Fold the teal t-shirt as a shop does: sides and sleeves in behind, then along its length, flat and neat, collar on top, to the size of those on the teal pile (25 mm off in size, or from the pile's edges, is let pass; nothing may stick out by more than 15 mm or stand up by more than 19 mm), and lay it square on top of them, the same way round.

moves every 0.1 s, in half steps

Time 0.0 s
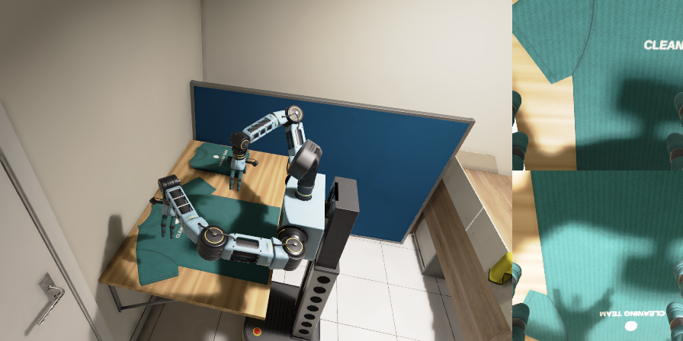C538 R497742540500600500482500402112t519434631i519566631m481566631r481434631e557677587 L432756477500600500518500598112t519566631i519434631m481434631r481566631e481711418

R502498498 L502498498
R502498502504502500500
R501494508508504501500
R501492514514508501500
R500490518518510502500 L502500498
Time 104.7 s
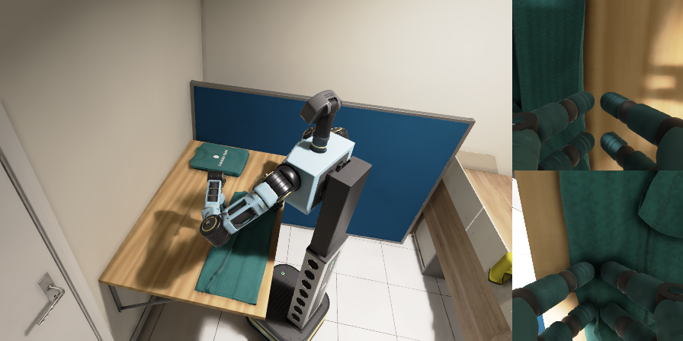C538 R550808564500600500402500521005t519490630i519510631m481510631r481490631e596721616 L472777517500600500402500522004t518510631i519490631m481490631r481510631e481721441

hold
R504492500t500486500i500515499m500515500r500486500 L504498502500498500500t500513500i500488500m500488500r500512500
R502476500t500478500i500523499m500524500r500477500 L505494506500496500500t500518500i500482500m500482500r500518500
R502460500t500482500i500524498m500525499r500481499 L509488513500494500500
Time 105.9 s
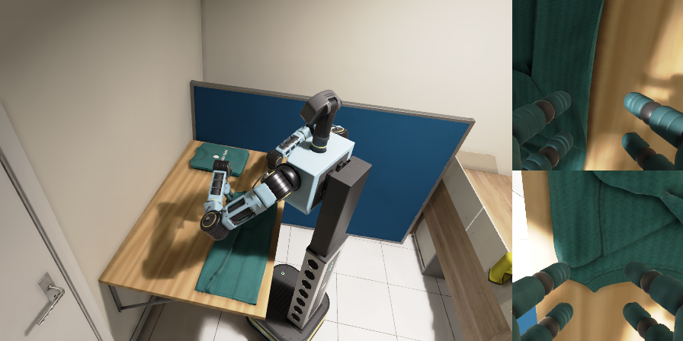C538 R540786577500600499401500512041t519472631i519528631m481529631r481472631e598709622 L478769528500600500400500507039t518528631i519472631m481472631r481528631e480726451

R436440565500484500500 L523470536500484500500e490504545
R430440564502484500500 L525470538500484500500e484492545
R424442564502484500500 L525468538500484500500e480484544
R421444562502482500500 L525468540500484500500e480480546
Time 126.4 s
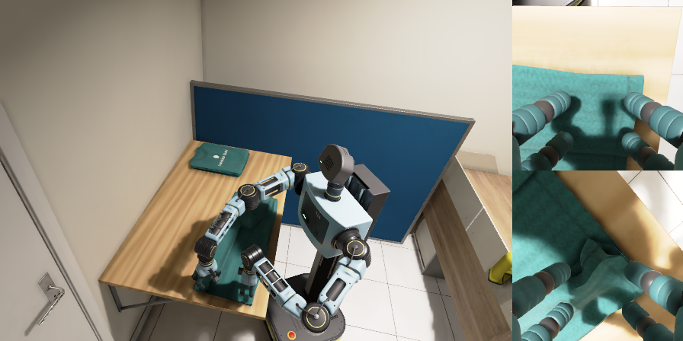C538 R471799438500600500421500438040t519472631i519528631m481528631r481472631e511736504 L516798430500600500482500402039t518528631i519472631m481472631r481528631e571751378

R502498504500456500500 L500510498
R502498504500456500500 L500510498
R502498504500456500500e502494500 L500510498
R502498504500458500500 L502510498
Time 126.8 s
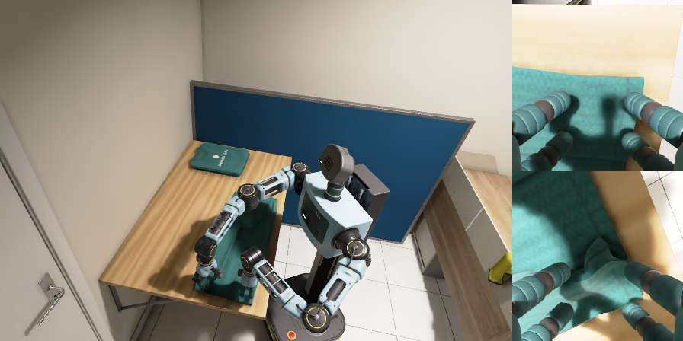C538 R471799439500600500440500420040t519472631i519528631m481528631r481472631e511736504 L516800430500600500482500402039t518528631i519472631m481472631r481528631e571751378

R502498504500460500500 L502508498
R504498504500460500500 L500508498
R504498504500462500500 L500506498
R504498504500462500500 L500506498
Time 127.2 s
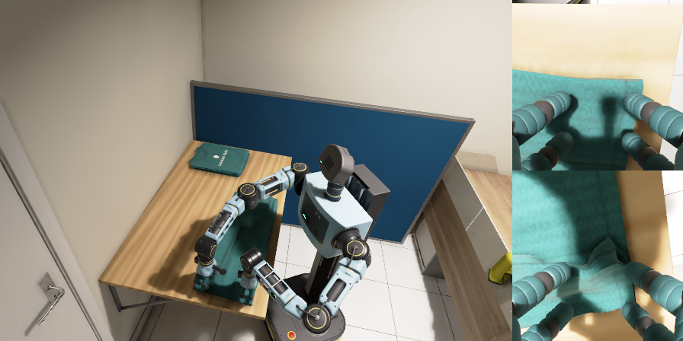C538 R471799439500600500461500408040t519472631i519528631m481528631r481472631e510735505 L516802429500600500482500402039t518528631i519472631m481472631r481528631e572752378

R502498504500464500500 L500506500
R502498504500466500500 L502504500
R502498504500470500500 L502504500
R504498504500480500500
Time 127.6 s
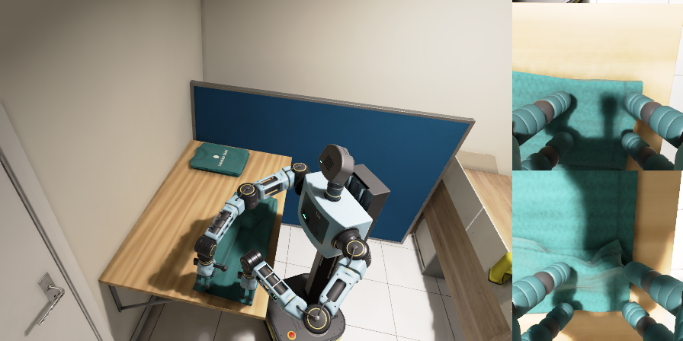C538 R471799439500600500479500402040t519472631i519528631m481528631r481472631e510735505 L516803429500600500482500402039t518528631i519472631m481472631r481528631e572752378

R504498502
hold
hold
R496498504t500506500i500494500m500493500r500506500
R487500507498500504500t500512500i500488500m500488500r500512500
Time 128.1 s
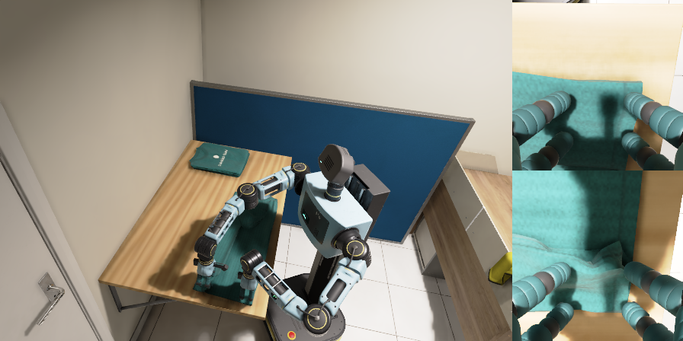C538 R471799439500600500482500402038t519473631i519527631m481527632r481473631e510735505 L516803429500600500482500402039t518528631i519472631m481472631r481528631e572752378

R479500508498500506500t500504499i500495499m500494498r500506499
R475504510495500508500t500513495i500480493m500479492r500521493
R475506510495500508500t500502499i500497499m500496499r500503499
R475508510495500508500t500513496i500482493m500482493r500518493
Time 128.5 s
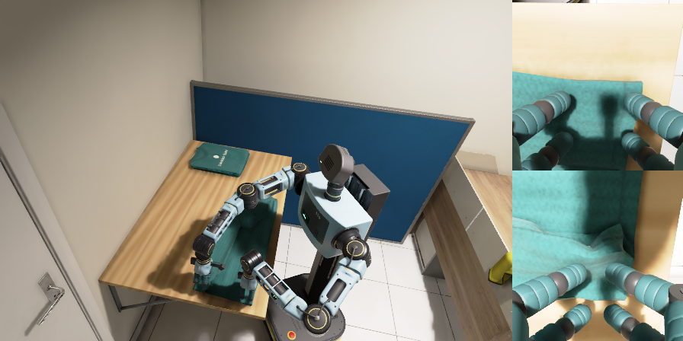C538 R467800440496600498482497402011t519486628i519512628m481511628r481488628e510736506 L516803429500600500482500402039t518528631i519472631m481472631r481528631e572752378

R479510508497500508500t500498503i500504503m500505503r500495503
R481512506497500508500t500504499i500492498m500492498r500508498
R488516505t500495503i500508504m500509504r500492504
R492518505
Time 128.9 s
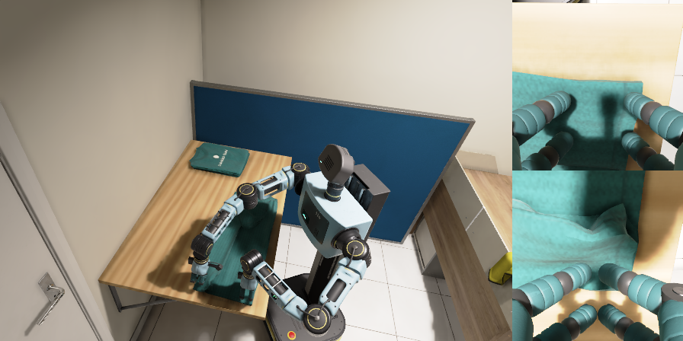C538 R463802441493600497482495402005t519488629i519509628m481508628r481491628e510737506 L516803429500600500482500402039t518528631i519472631m481472631r481528631e572752378

R496520504
R498518504
R506514501
R514506499500500498500
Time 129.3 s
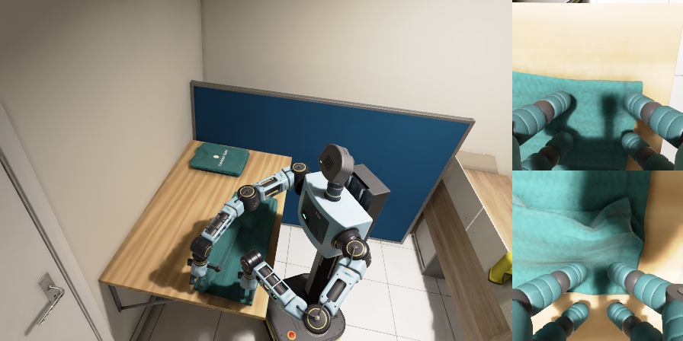C538 R462805441492600496482495402015t519484631i519515631m481516631r481485631e511738505 L516803429500600500482500402039t518528631i519472631m481472631r481528631e572752378

R522502496500500496500
R524500496
R526500496502500496500
R526500496502500496500
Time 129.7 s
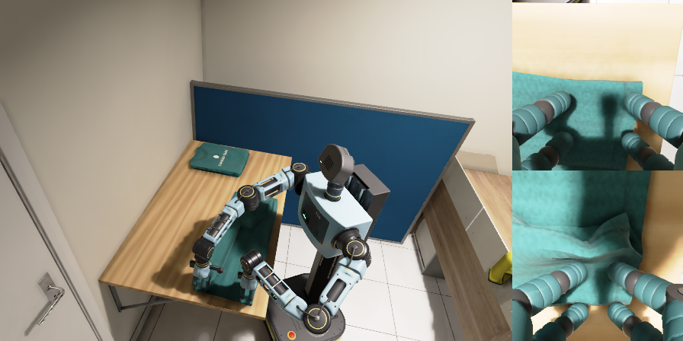C538 R466806440494600497482496402015t519484631i519515631m481516631r481484631e510739505 L516803429500600500482500402039t518528631i519472631m481472631r481528631e572752378

R528500496502500496500
R528498496e498496504
R530498497e494494503
R528498496
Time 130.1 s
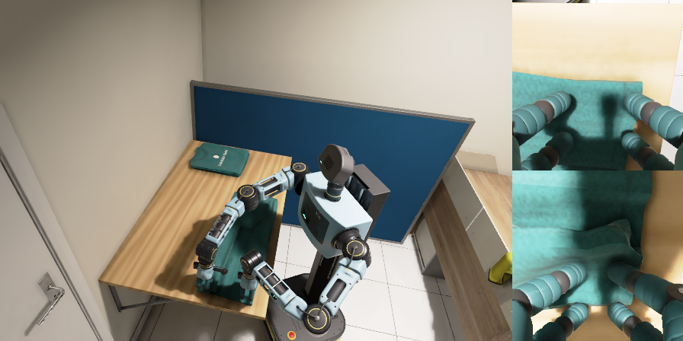C538 R470806439496600498482497402015t519484631i519515631m481516631r481484631e510738506 L516803429500600500482500402039t518528631i519472631m481472631r481528631e572752378

R528500498
R528500498
R528500498
R526500496
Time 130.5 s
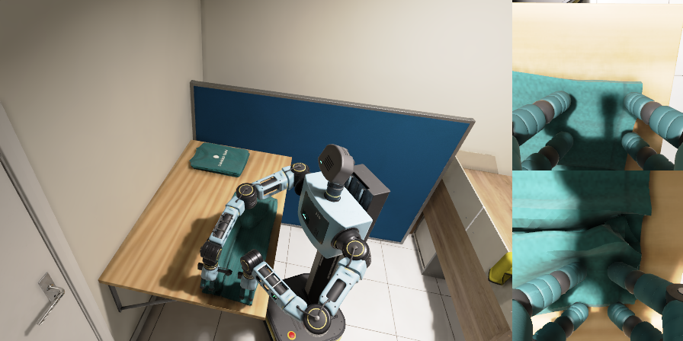C538 R475806438496600498482497402015t519484631i519515631m481516631r481484631e509738508 L516803429500600500482500402039t518528631i519472631m481472631r481528631e572752378

R524500498
R522498498
R516498499
hold
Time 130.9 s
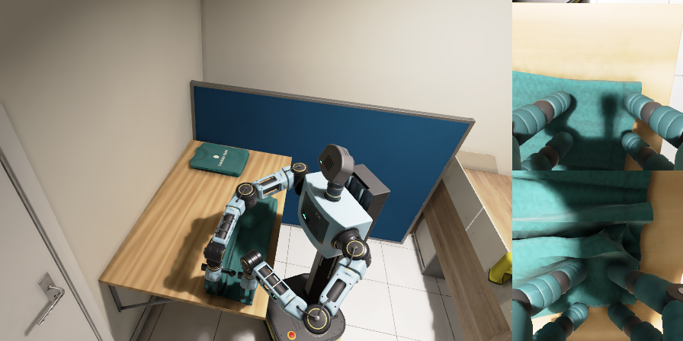C538 R478806437496600498482497402015t519484631i519515631m481516631r481484631e508738509 L516803429500600500482500402039t518528631i519472631m481472631r481528631e572752378

hold
hold
hold
R502490502500500498500t500491500i500509500m500508500r500491500
R502482502502500496500t500488500i500513500m500512500r500487500
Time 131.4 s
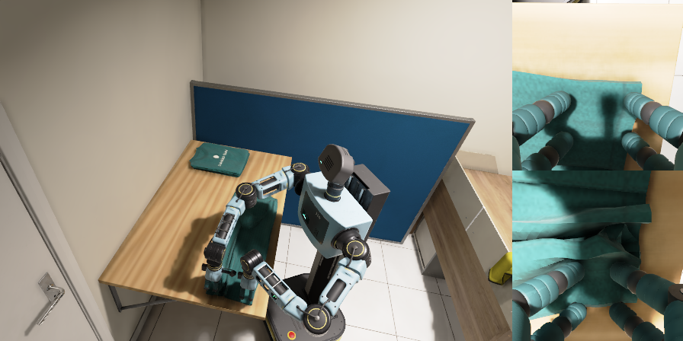C538 R478805437497600498482498402024t519480631i519519631m481519631r481481631e508738509 L516803429500600500482500402039t518528631i519472631m481472631r481528631e572752378

R502474502502500494500r500489500
R500472502502500494500
R492472505502500494500t500498500
R483474509
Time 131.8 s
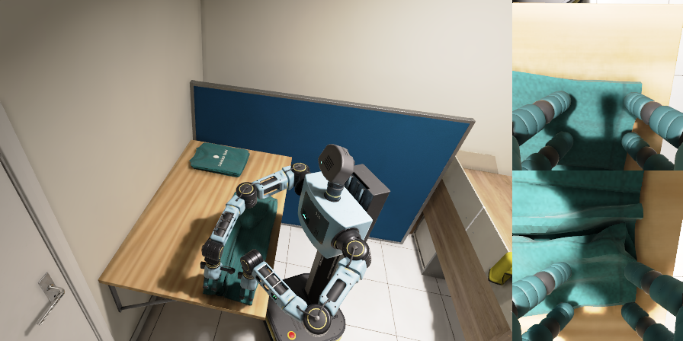C538 R478801438500600500482500402040t519472631i519528631m481527631r481472631e509737508 L516803429500600500482500402039t518528631i519472631m481472631r481528631e572752378

R471480512
R465486513
R463496515
R467502513
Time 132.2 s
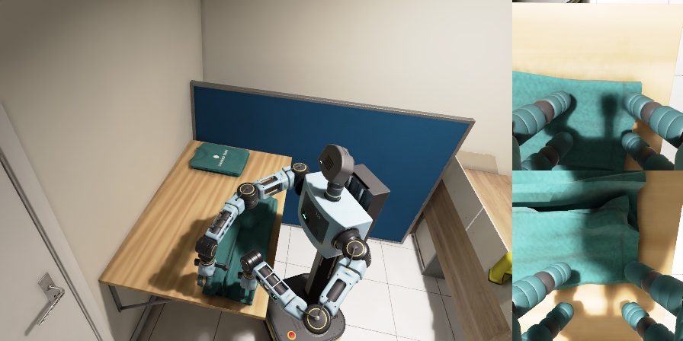C538 R472799439501600500482500402040t519472631i519528631m481528631r481472631e510735506 L516803429500600500482500402039t518528631i519472631m481472631r481528631e572752378

R473506512
R481508508
R489506507
hold
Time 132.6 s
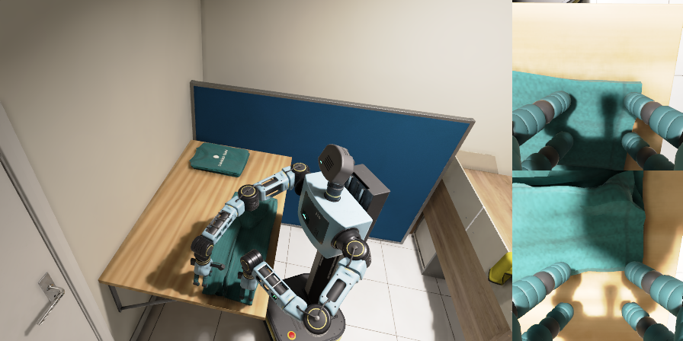C538 R468801440501600500482500402040t519472631i519528631m481528631r481472631e511736503 L516803429500600500482500402039t518528631i519472631m481472631r481528631e572752378

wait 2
R504502500 L498502500
R508506499 L496504496
R510512495 L495508494
R512516495 L495510492
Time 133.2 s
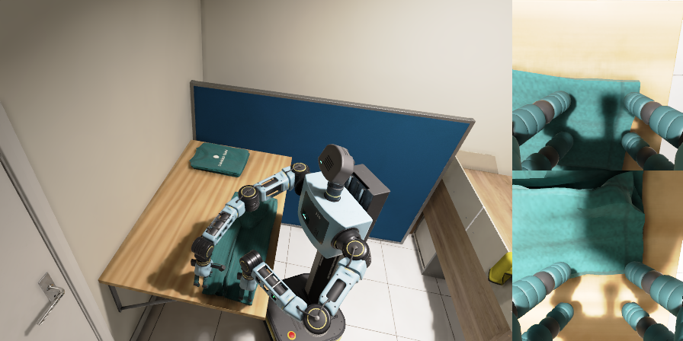C538 R469802440501600500482500402040t519472631i519528631m481528631r481472631e512737503 L515803428500600500482500402039t518528631i519472631m481472631r481528631e572752378

R510518497 L497514494
R508520499 L498516496
R506520501 L500516500
R504520502 L500516500
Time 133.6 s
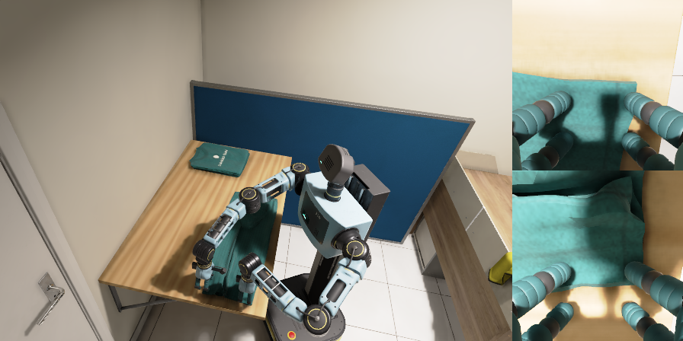C538 R470805439501600500482500402040t519472631i519528631m481528631r481472631e513738501 L514806427500600500482500402039t518528631i519472631m481472631r481528631e573753378

R504518502 L502514502
R502514502 L502512500
R504510502
Lt500501500
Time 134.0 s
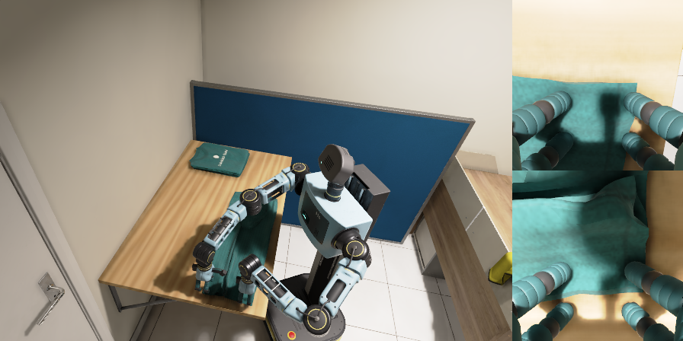C538 R470808439500600500482500402040t519472631i519528631m481528631r481472631e514740500 L514808427500600500482500402039t518527631i519472631m481472631r481528631e573754378

hold
hold
R503500506t500505500i500496501m500495500r500505500 L502502504t501496500i500504500m500505500r500495500
R503500510 L501502508
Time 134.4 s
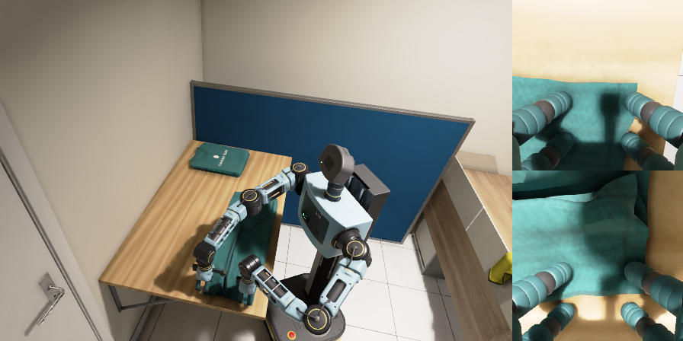C538 R470808439500600500482500402037t519474631i519528631m481526631r481474631e514740501 L515808427500600500482500402037t519526631i519473631m481473631r481526631e573754378

R503500512t500505500i500496500r500505500 L503502510t500496500i500504500
R503502512t500505500i500495500m500495500r500505500 L503502510t500496500i500504500m500505500r500496500
R503502510t500505500i500495500r500505500 L503502508t500496500i500504500r500496500
R503502510t500505500i500495500m500496500r500505500 L503502508t500496500i500504500m500504500r500496500
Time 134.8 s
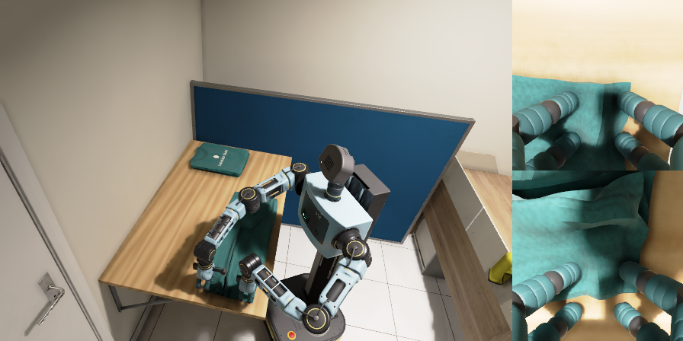C538 R470808440500600500482500402028t519480631i519524631m481521631r481480631e512740504 L515808429500600500482500402028t519522631i519478630m481478631r481522631e572754378

R503502510t500505500i500495500m500496500r500505500 L503502508t500496500i500504500m500504500r500496500
R503502510t500505500i500495500m500496500r500505500 L501502508t500496500m500504500r500496500
R503502510t500505500i500495500m500496500r500505500 L501502508t500496500i500503500m500504500r500496500
R503502510t500506500i500495500m500496500r500505500 L503502508t500496501i500503501m500504501r500496501
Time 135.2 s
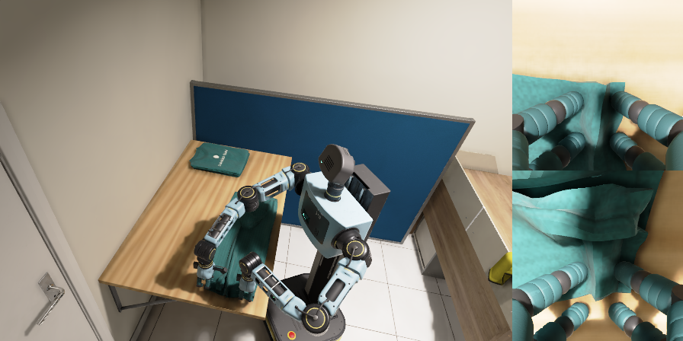C538 R470808442500600500482500402018t519486631i519520631m481516631r481485631e511740506 L515808430500600500482500402019t519517631i519482630m481483631r481518631e572754379

R503502510t500506500i500495500m500496500r500505500 L503502508t500496500i500503501m500504500r500496500
R503502510t500506500i500495500m500496500r500505500 L503502508t500495500i500503501m500504500r500495500
Rt500506500i500495500m500496500r500505500 L501504508t500495500i500504501m500505500r500494500
R501502508t500506500i500494500m500496501r500505500 L501504506t500495500i500505500r500494500
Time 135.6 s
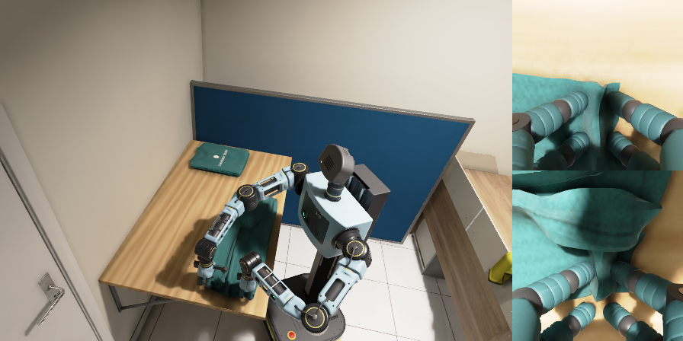C538 R471808443501600500482500402010t519491632i519517632m481512631r481491631e510740508 L515808431500600500482500402011t519513631i519486631m481487631r481514632e571754379

Rt500507499i500494499m500496500r500505500 L502504504t500495500i500505500m500505500r500494499
Ri500498499m500495500r500505500 Lt500494500i500505500m500506500r500492499
Rt500502499m500494500r500505500 Lt500494500i500506500r500492499
Rr500506500 Lt500497499i500502499m500503499r500496498
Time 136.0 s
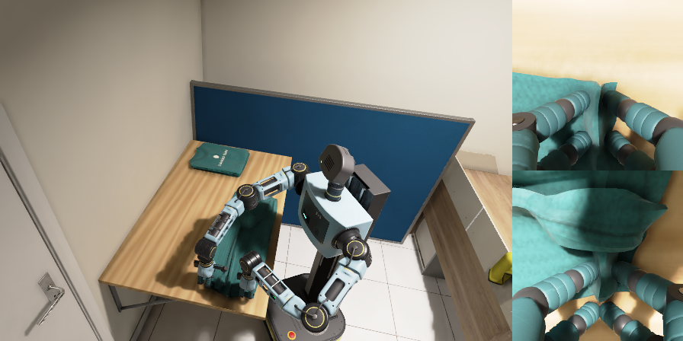C538 R471808443501600500482500402008t519494632i519518632m481508632r481495632e509740508 L515808431500600500482500402007t519510633i519487632m481488632r481513633e571754380

Rm500494499 Lt500485493i500521490m500521490r500478489
Ri500498499m500492499 Lt500475485i500536477m500536477r500463476
Rt500513494i500482493m500481490r500519489 Lt500469478i500544465m500544464r500455464
Rt500523486i500466481m500466476r500534475 Lt500470479i500543466m500543465r500457465
